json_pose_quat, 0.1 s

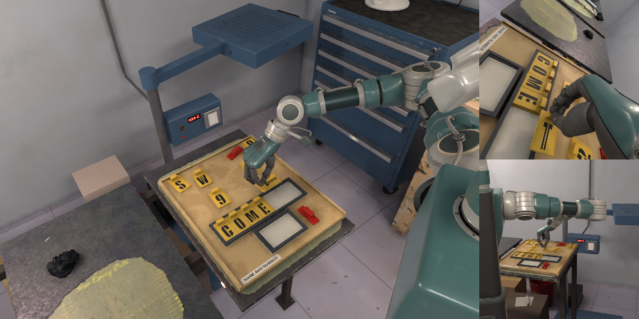R 475 -270 86, -5 1 -100, 54 84 -2, 0, tips 15 41 122, 23 50 124, 7 55 124, -10 42 56, -22 42 51. Camera 172 328 808, 38 -62 -69, -87 -50 -4
{"arm": {"position": [0.475, -0.270, 0.086], "rotation": [0.023, -0.282, -0.959, 0.002], "gripper": 0.000, "thumb": [0.015, 0.041, 0.122], "index": [0.023, 0.050, 0.124], "middle": [0.007, 0.055, 0.124], "ring": [-0.010, 0.042, 0.056], "little": [-0.022, 0.042, 0.051]}}

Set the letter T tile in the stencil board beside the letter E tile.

{"arm": {"position": [0.470, -0.271, 0.086], "rotation": [0.030, -0.437, -0.899, 0.004], "thumb": [0.016, 0.051, 0.119], "index": [0.022, 0.047, 0.122], "middle": [0.006, 0.049, 0.121], "ring": [-0.011, 0.043, 0.056]}}
